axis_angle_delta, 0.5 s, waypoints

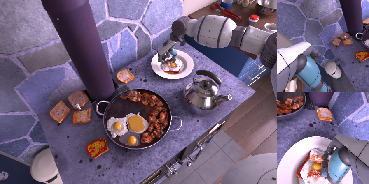R 857 -383 42, -20 -22 -96, 63 72 -29, 0, tips 23 50 132, 27 70 134, 9 56 79. L 515 482 334, 0 0 -100, -100 0 0, 119, tips 21 14 152, 30 -130 154, 6 -130 154. Base. Camera 268 185 839, 52 -28 -80, -56 -82 -7

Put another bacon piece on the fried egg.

right position: 0.0 0.0 -0.5; rotation: 0.96 -0.27 -0.05 0.1; gripper: 1.1; thumb: 0.2 -1.5 0.2; index: -0.1 1.1 0.2; middle: 0.0 -0.2 1.3
left position: 0.0 0.0 0.0
base: 0.0 0.0 0.0
